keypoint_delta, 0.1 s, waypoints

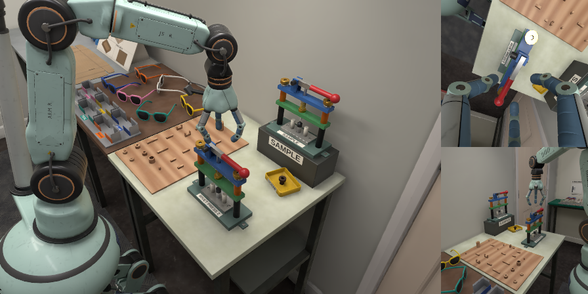R 0 543 756, 1 100 0, 81 -1 58, 63, tips 0 -39 146, 34 19 147, -34 19 146. Base. Camera 813, 0 61 79, 100 0 0

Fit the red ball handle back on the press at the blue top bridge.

R494498508499500494502500505t500499500i500500500m500500500 B500500500
